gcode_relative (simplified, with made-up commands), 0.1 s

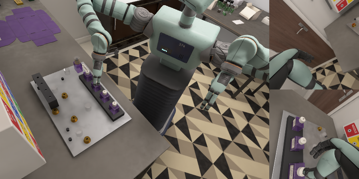R 452 -250 127, -9 -16 -98, 90 41 -15, 34, tips 12 16 104, 20 63 105, 6 63 105. L 413 227 311, 0 0 -100, -100 0 0, 81, tips 13 10 103, 18 -89 104, 3 -90 105. Base. Camera 905 119 784, -60 -22 -77, -49 86 14

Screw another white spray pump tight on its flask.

T1 G91 G1 X1.2 Y3.5 Z0.7 A0.4 B0.0 C7.5 S34.3
